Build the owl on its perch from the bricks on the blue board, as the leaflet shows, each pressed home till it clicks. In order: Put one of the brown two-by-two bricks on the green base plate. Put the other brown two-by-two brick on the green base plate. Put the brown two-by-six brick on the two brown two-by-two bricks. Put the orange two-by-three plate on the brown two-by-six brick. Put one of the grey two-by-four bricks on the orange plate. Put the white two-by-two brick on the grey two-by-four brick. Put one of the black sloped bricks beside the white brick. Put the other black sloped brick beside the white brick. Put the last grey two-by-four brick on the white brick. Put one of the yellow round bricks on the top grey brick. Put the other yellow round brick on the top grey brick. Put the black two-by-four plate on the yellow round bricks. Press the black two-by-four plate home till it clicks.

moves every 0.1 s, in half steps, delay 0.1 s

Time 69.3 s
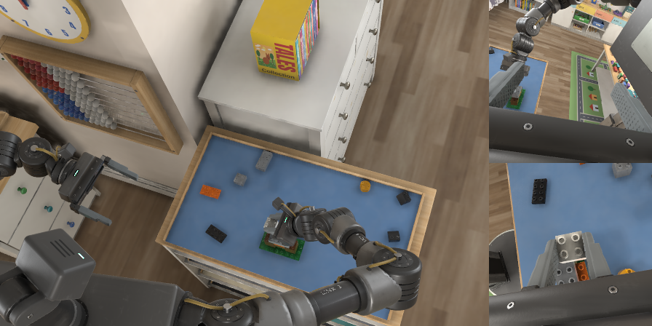C564 R467876373438574527539500592031e539788312 L396774360586528458460489409110e285789373

R505516470
hold
hold
hold
R514506493
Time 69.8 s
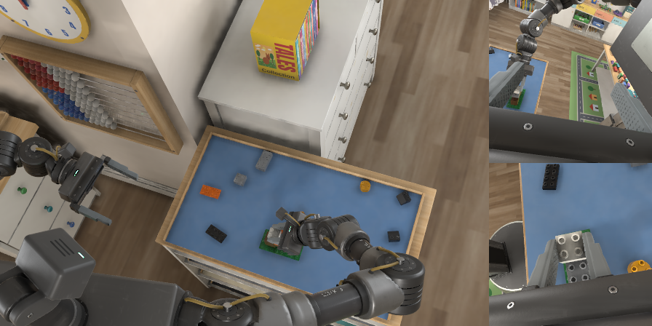C564 R469878368437574524535500594031e540788309 L396774361586528458460489409110e285789373

R525510487
R521512489
R508512494
R501510497
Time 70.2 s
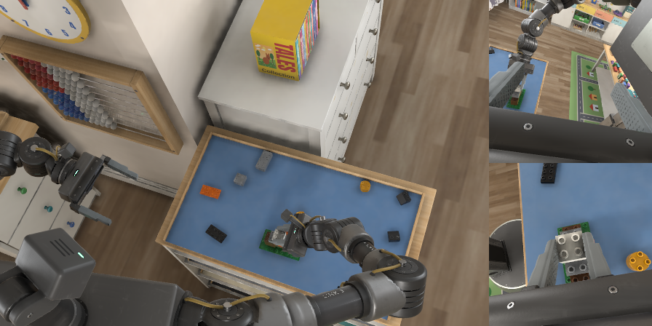C564 R472880367437574524535500594031e541787307 L396774361586528458460489409110e285789373

R499510498
R499508498
R498508496
R499512498
